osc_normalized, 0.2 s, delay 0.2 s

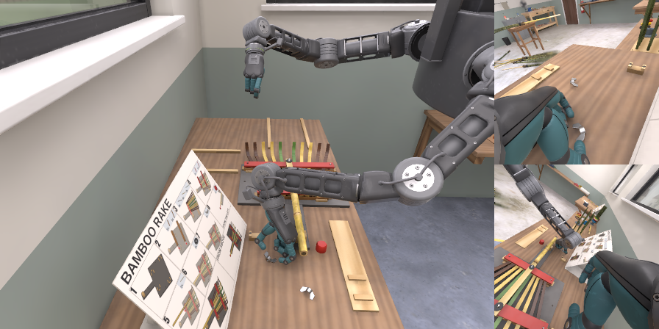R 622 -50 301, 0 0 -100, 9 100 0, 25, tips 16 19 106, 16 75 108, 6 43 74, -10 40 66. L 577 383 0, 32 20 -93, 80 -58 15, 28, tips 16 -17 107, 16 -77 108, 6 -43 74, -10 -40 66. Base. Camera 621 937 650, 3 -84 -54, -100 -4 0

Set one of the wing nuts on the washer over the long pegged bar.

[0.000, 0.000, 0.000, 0.000, 0.000, 0.000, 0.48, 0.000, 0.000, 0.000, 0.000, 0.000, 0.000, 0.000, 0.000, 0.000, 0.000, 0.000, 0.000, 0.002, 0.001, -0.005, 0.000, 0.000, 0.000, 0.42, 0.000, 0.000, 0.000, 0.000, 0.000, 0.000, 0.000, 0.000, 0.000, 0.000, 0.000, 0.000, 0.000, 0.000, 0.000]
